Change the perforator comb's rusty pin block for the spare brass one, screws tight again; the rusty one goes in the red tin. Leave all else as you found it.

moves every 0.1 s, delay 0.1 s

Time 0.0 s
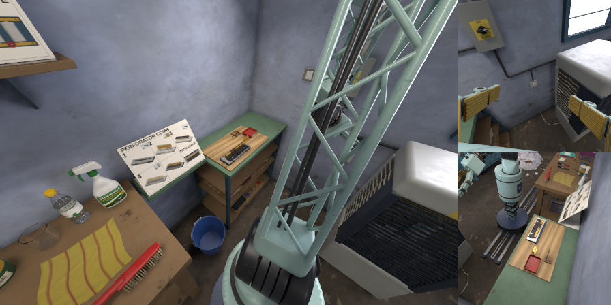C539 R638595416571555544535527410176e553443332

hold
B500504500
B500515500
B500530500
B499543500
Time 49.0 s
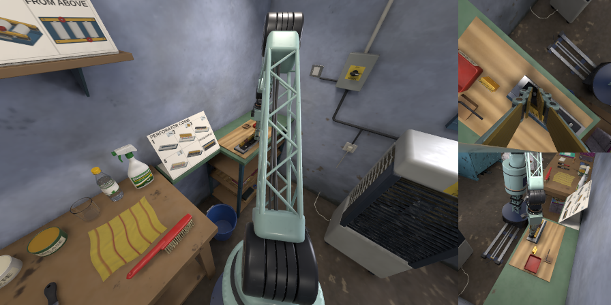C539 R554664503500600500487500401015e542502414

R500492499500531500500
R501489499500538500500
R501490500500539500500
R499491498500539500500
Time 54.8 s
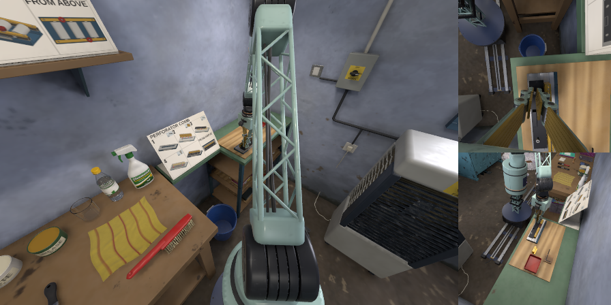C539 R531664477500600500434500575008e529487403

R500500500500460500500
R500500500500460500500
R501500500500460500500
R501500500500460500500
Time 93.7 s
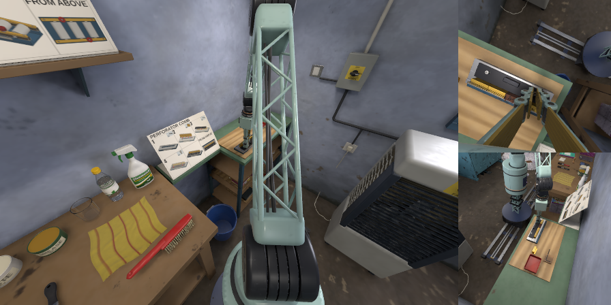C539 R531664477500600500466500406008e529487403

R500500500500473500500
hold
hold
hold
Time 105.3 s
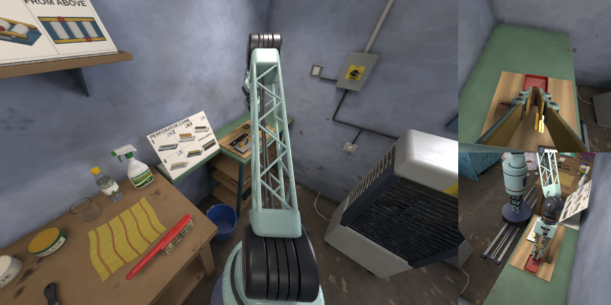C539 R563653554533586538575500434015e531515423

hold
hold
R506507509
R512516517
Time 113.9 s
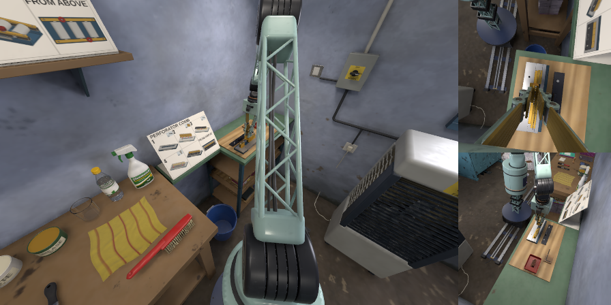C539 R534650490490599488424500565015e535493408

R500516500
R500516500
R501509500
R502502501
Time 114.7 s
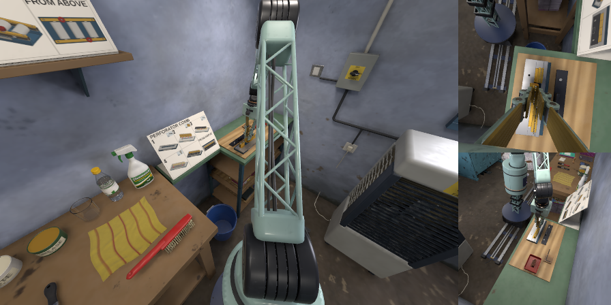C539 R535656490492599491425500566015e535495409

R498504498505499495500
R499504500502500497500
hold
hold
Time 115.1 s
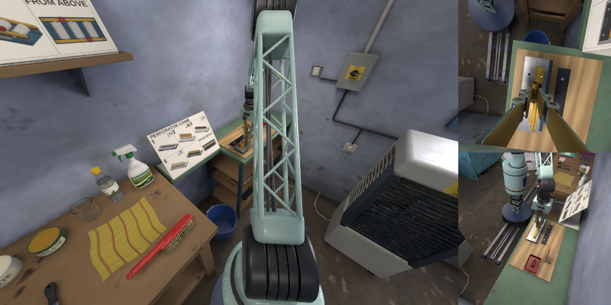C539 R534658490500600501425500566015e530490406

hold
hold
R496502501
R492505502
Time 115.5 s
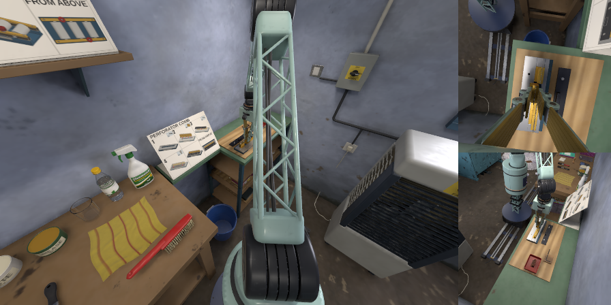C539 R534658490501600500425500566015e530490406

R493507502
R497505501
R499503501500500501500
R500502501
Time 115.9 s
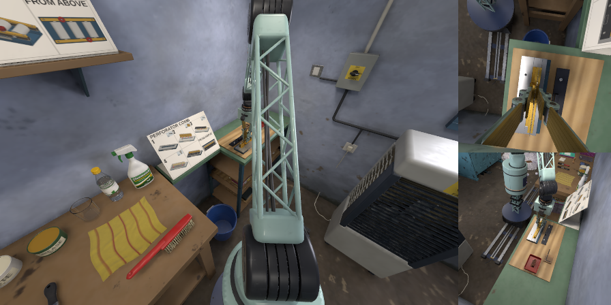C539 R532661491501600500425501566015e529492408

R501502500
R501502500
R499501500
R499502501
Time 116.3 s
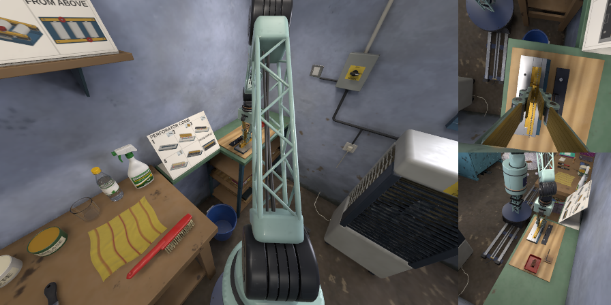C539 R532662491500600500425500566015e529493409

R499502500
R500503500
R500503500
R500504500
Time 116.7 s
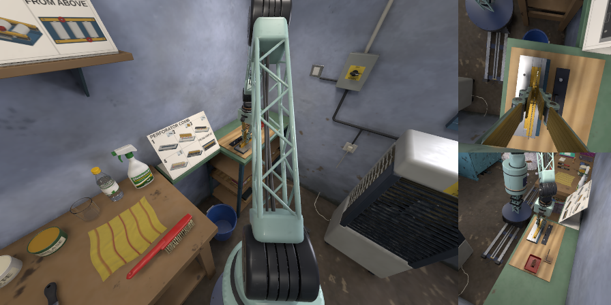C539 R532663491500600500425500566015e529494409

hold
hold
R500503500500500500514
hold
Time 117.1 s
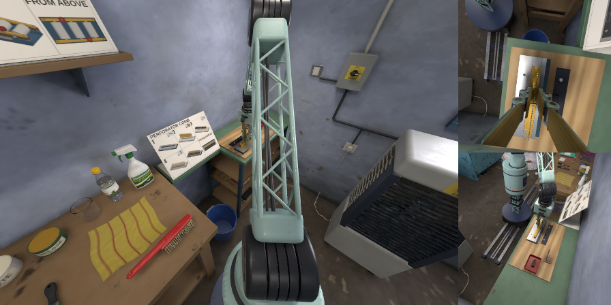C539 R532664491500600500425500566015e529494409

hold
R500500499
R500491499
R500476500
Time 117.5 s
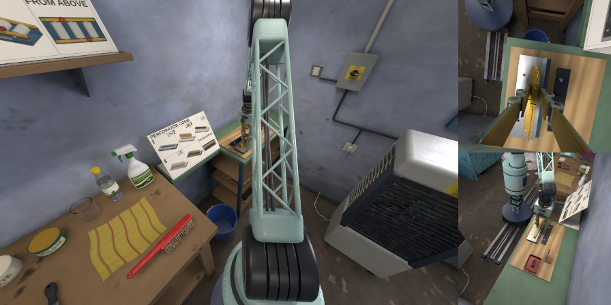C539 R532664491500600500425500566029e529494410

R499468501500495498496
R498474502500487496500
R497487504500477494500
R496494506500468491500
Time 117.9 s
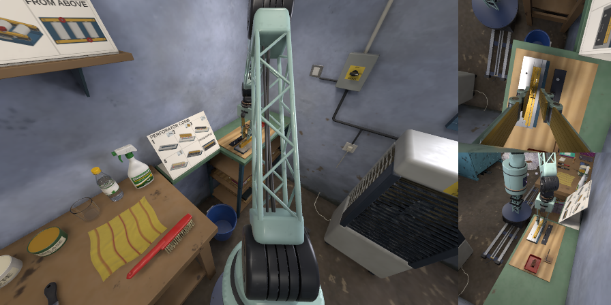C539 R531654492503600501419501559025e528488405

R494498507500463489500
R493501507499460488500
R495502507498458487500
R494503507497457487500
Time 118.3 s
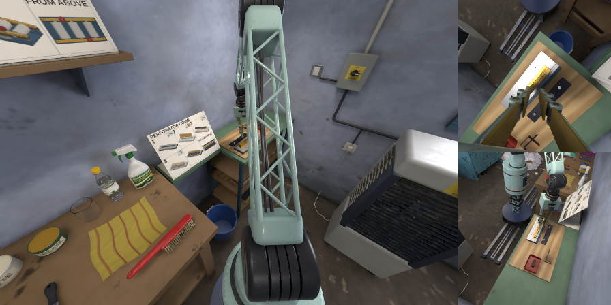C539 R529652494515599505401514509025e520488404

R494502508497457487500
R495502508496458487500
R494502507495458486500
R494503507494459486500
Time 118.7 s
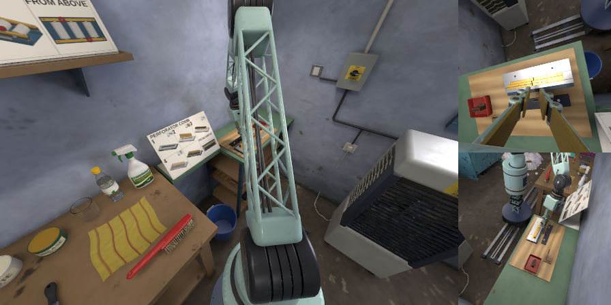C539 R527653498526595514421530447025e513488404

R495503507494459486500
R496503507493459486500
R495502507493459486500
R495502507492460485500
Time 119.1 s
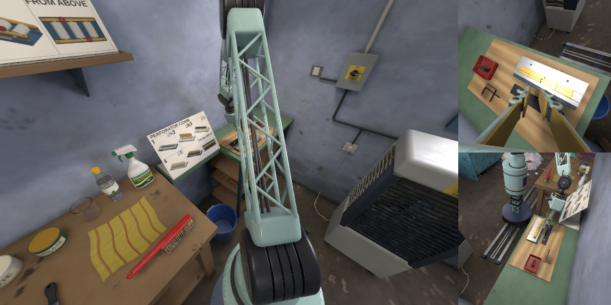C539 R525655501534591523475533409025e507489404

R495502506492460485500
R496503508492460485500
R497502507491460484500
R496503507491461484500
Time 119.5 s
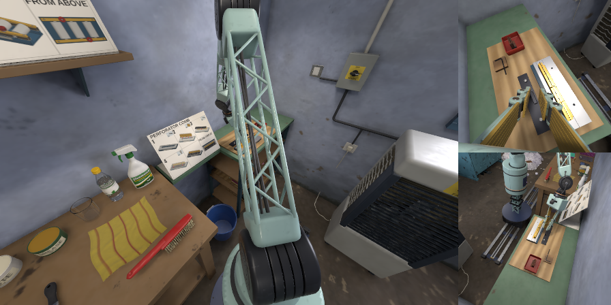C539 R523655504536587534540518410025e504489404

R497502505493470488500
R499501503497486495500
R500500501500497499500
R500499500
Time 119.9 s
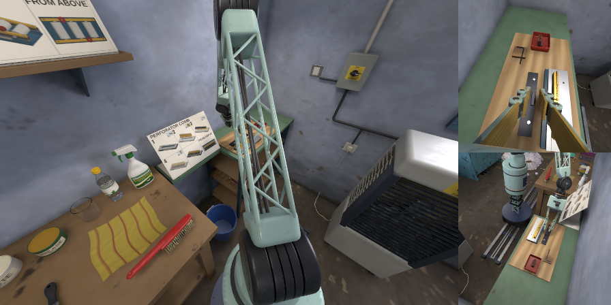C539 R522656506535585540576499435025e504489404

hold
hold
R500510501
R500519501
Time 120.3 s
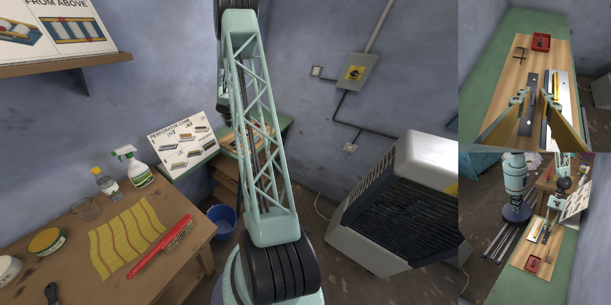C539 R522656506535584541576500435025e504489404

R500523501
R500518500
R500515500
R500515500
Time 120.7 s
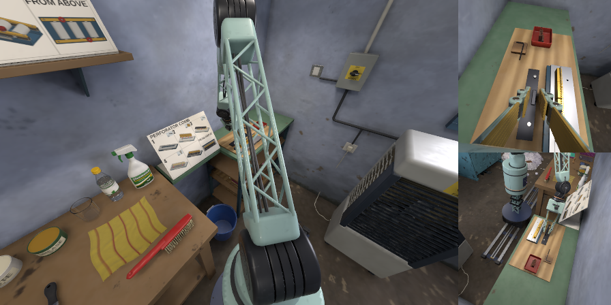C539 R522664506535584540575500434025e503495408

R500508500
R500502500
hold
R500501500
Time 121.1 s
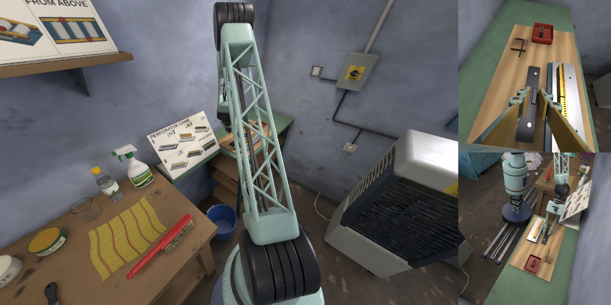C539 R522668506535584541575500434025e503497410

R500501500500500500475
hold
hold
hold
hold
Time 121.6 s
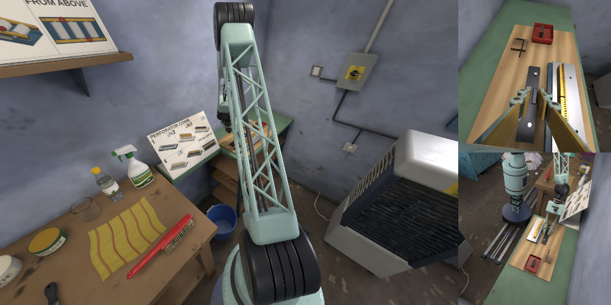C539 R522668506535584541575500434016e503497410

hold
R500497500
R500482500
R501464500
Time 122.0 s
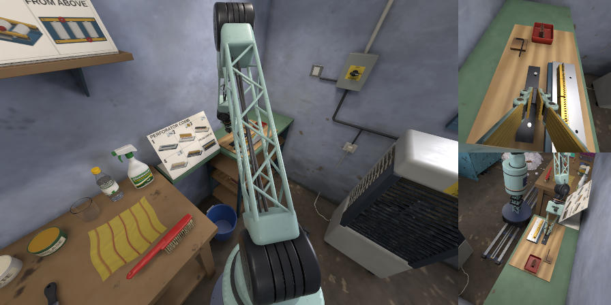C539 R522668506535584541575500434011e503497410

R502456497
R505460495
R511470490
R519479483
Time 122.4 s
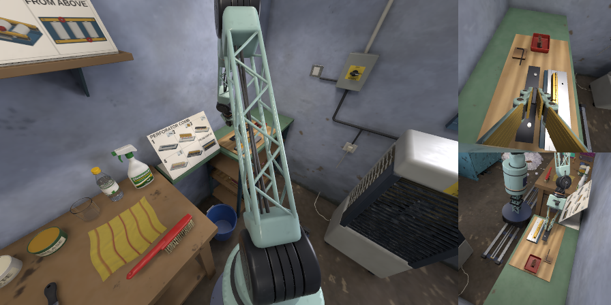C539 R523653505535584541576500435011e505487401

R527490478
R531497473
R531501472
R528503474
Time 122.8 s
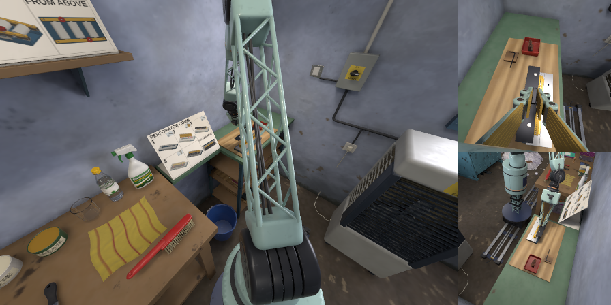C539 R533648496535584542576501435011e512479395

R521507481
R513510488
R505513495
R501513498
